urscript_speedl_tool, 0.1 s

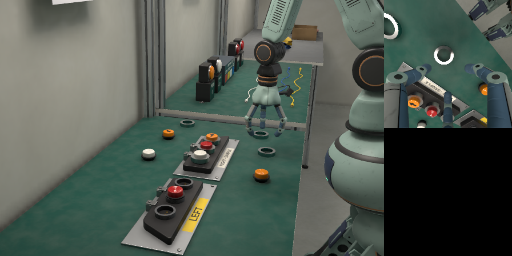R 238 473 1286, 0 100 -1, -7 -1 -100, 74, tips 0 -45 147, 39 23 147, -39 22 147. Base. Camera 1368, 1 34 94, 100 -1 0

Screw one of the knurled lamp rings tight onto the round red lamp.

speedl(in_tool([0.037, -0.047, 0.086, 0.00, -0.02, 0.12]), a=5)
rq_move(120)
set_thumb([0.000, 0.000, 0.000])
set_index([0.000, 0.000, 0.000])
set_middle([0.000, 0.000, 0.000])
set_base([0.000, 0.000, 0.00])
